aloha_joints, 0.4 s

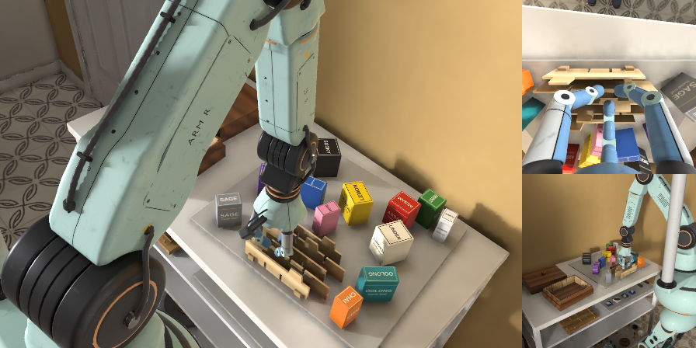R joints -10 36 129 -4 10 -51, 360 65 68, 0 0 -100, 42 91 0, 19, tips 0 -17 146, 15 9 146, -15 8 146. Torso joints 322. Base. Camera -77 -302 824, 51 49 -71, 73 -68 5
[-0.175, 0.631, 2.259, -0.068, 0.181, -0.893, 0.13, 0.000, -0.017, 0.146, 0.015, 0.009, 0.146, -0.015, 0.008, 0.146, 0.322, 0.000, 0.000, 0.000]

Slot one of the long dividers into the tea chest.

[-0.175, 0.649, 2.256, -0.074, 0.165, -0.887, 0.03, 0.000, -0.010, 0.146, 0.008, 0.004, 0.147, -0.008, 0.005, 0.147, 0.322, 0.000, 0.000, 0.000]
